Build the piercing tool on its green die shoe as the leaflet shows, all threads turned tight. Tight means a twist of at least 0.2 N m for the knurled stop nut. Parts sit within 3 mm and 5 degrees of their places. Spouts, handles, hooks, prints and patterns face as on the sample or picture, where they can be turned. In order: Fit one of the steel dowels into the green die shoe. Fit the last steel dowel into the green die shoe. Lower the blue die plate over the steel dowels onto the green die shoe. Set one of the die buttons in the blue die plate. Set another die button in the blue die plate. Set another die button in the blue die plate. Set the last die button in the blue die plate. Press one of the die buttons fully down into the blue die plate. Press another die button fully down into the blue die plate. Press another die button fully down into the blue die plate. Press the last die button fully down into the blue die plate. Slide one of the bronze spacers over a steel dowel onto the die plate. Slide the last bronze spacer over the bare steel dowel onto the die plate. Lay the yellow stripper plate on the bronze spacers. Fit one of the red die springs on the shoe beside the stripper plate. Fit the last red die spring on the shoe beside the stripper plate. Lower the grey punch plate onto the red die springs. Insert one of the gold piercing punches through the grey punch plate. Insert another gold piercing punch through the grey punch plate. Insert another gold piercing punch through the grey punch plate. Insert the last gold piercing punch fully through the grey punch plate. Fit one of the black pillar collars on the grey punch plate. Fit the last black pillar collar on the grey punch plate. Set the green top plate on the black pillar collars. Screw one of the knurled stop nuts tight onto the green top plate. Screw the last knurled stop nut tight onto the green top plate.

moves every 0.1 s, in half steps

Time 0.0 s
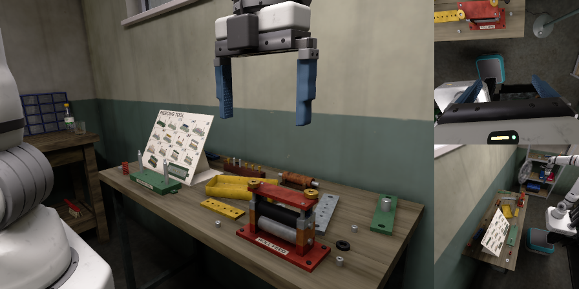C515 R515513338500600500572500431110e425433341

hold
B500500503
B500500513
B500500527
B500500544
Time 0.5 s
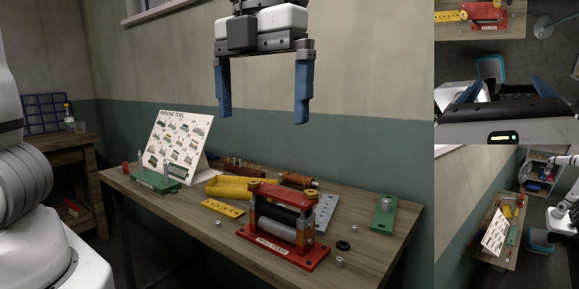C515 R515513341500600500574500433110e424433341

R500500503 B500500559
B500500573
B500500586
R498500501 B500500597
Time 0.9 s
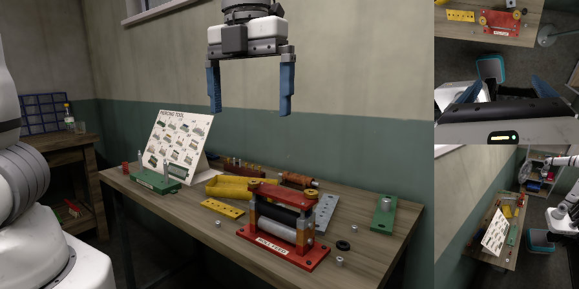C515 R512513357500600500584500445110e423433344

B500500605
R500500500500498500500 B501501611
R499500503 B501501613
B500500611
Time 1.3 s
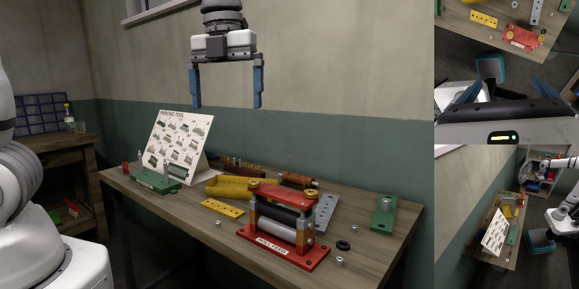C515 R504513380500600500594500466110e420433346

B500501605
B501503597
B500500584
B500500570
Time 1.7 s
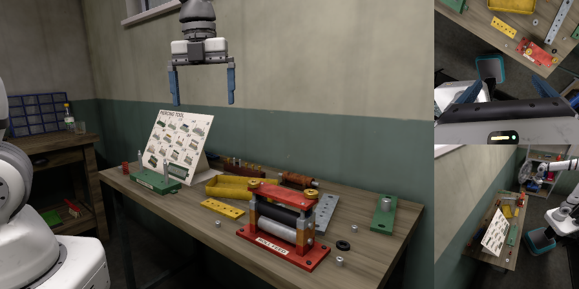C515 R492513398500600501599500485110e416433348

B500502553
R497500505 B499502537
R503500495500502500500 B500501522
B506502511
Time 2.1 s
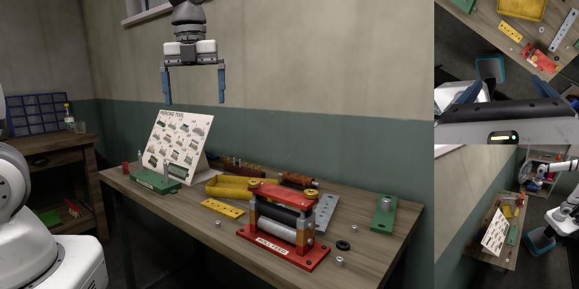C515 R488513403500600501600500491110e415433350

R499500504 B514502504
B523501497
B530501490
B537500484
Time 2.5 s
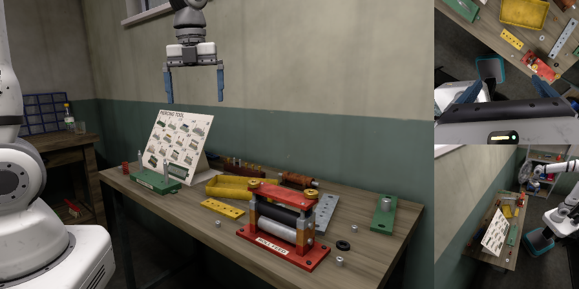C515 R488513415500600501600500492110e415433359

B543499479
R502500500 B548499474
B550498472
R500500500 B551498470
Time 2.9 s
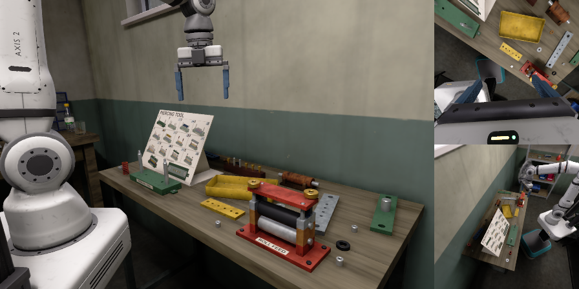C515 R492513433500600500599500489110e417433378

B551497471
B549497472
B545496475
B540496479
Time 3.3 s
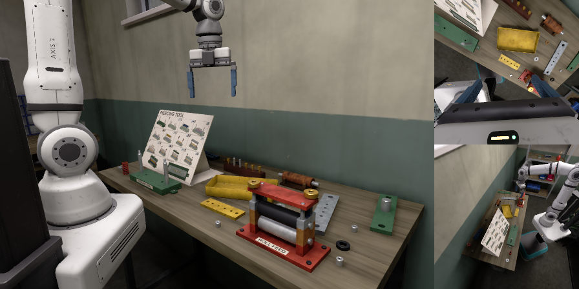C515 R498513449500600500599500483110e421433399

B533495484
R500500500 B526495489
B518495496
B509494503
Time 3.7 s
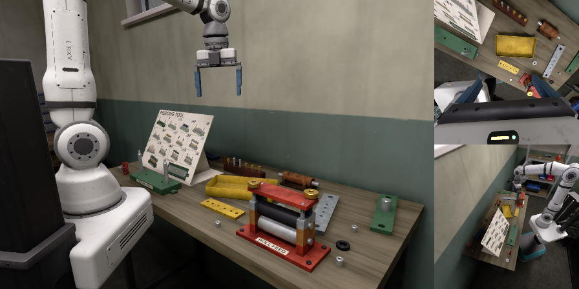C515 R502513456500600500598500480110e423433410

hold
hold
hold
hold
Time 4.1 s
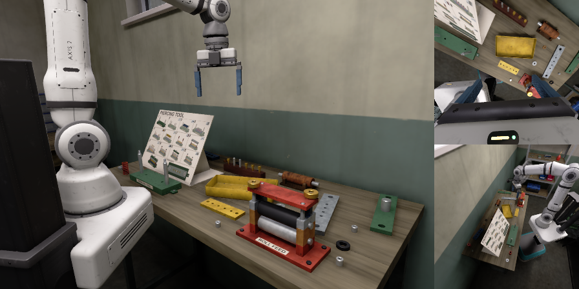C515 R502513456500600500598500480110e424433411

hold
hold
B500500500 E496501
E476504
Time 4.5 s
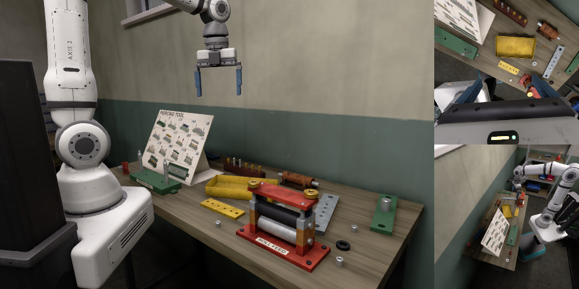C515 R502513456500600500598500480110e424433411

E445510
E413516
E395519
E398519
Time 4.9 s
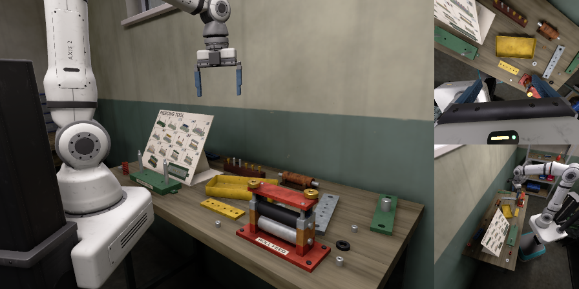C515 R502513456500600500598500480110e424433411

E422514
hold
hold
hold
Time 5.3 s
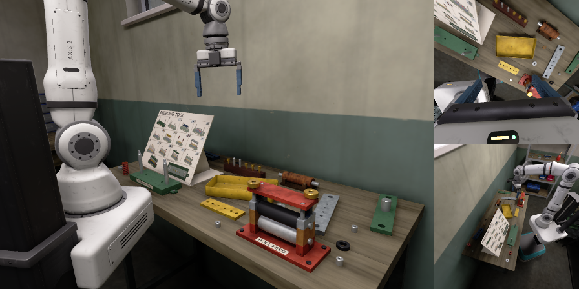C515 R502513456500600500598500480110e424433411

hold
hold
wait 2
R506514517500498500460
R514530538500496500460
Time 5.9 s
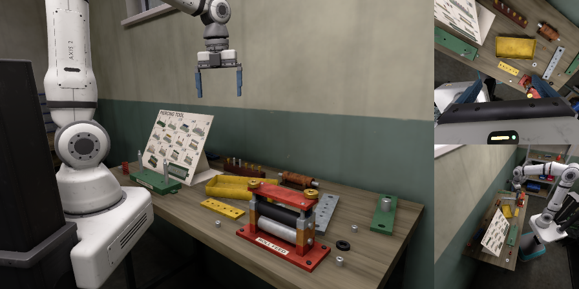C515 R503515458500600501598500481110e425433411

R523548560500494500460
R528558573500490500460
R531566575500486500460
R534570575500486500460
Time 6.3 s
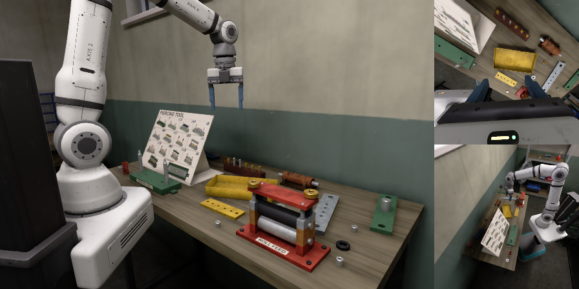C515 R509528473500600500599500489075e437435421

R534572575500486500460
R532572574501484499460
R532574574503484500460
R529574571503484500500
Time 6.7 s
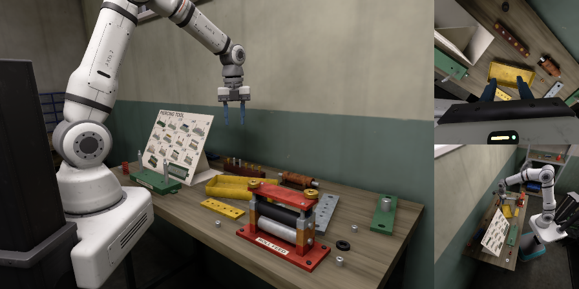C515 R516543489500600500600500500039e451442434

R525576573500484500500
R517576573500484500500
R507578575501484499500
R497574574501486499500
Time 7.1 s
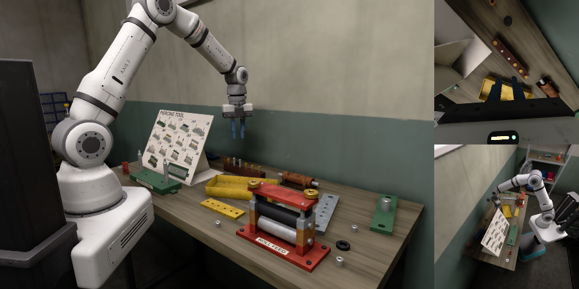C515 R519560505500600500599500512022e461452448

R487566567501488499500
R482556557501490499500
R483540542
R488524527
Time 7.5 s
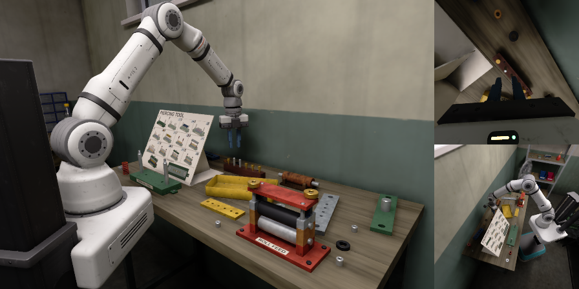C515 R515571517500600500598500517022e464460458

R493512513
hold
hold
hold
hold
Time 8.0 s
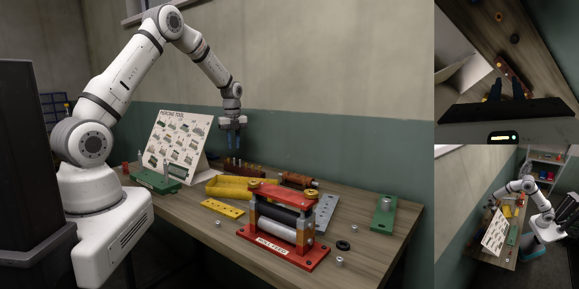C515 R515572517500600500598500517022e464461460

R500516497
R500534497499498501500
R500544497
R499544499
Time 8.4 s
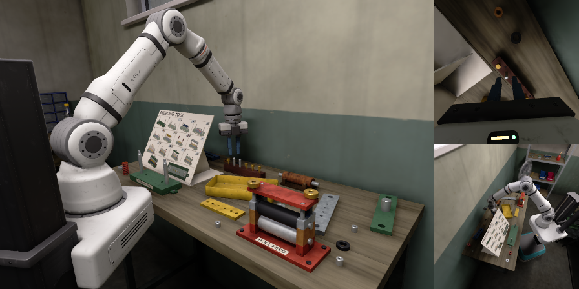C515 R515579517500600499598500518022e466463462

R499546499
R500544500
R500536500
R500522500
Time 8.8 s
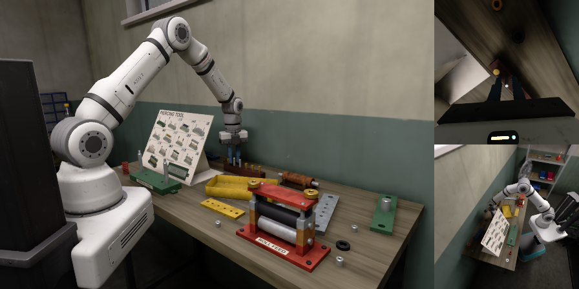C515 R515588517500600499598500518022e468468464

R500510500
hold
hold
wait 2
R500500500501500501478
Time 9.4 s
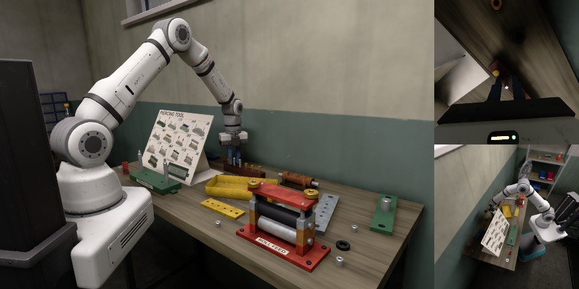C515 R515588517500600500598500518022e469468465

hold
hold
hold
hold
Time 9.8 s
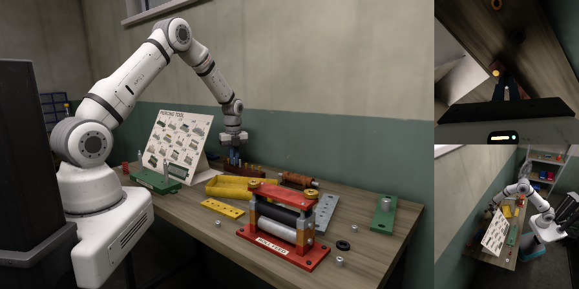C515 R515589517499600500598501518009e469468465

hold
R499500499500500500500
hold
hold
R499490499
